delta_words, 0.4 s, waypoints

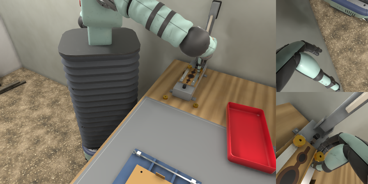R 356 527 845, -2 100 -1, 54 2 84, 28, tips 13 19 104, 20 59 105, 5 60 105. L -320 866 1253, -72 67 18, -69 -71 -12, 81, tips 13 10 103, 18 -89 104, 3 -89 105. Base. Camera 1366, 2 64 77, 100 -3 0

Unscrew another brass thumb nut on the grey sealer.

R right 1 cw 48 tipright 1 close 1t500500500i500499500m500500500 L right 0 B501500500
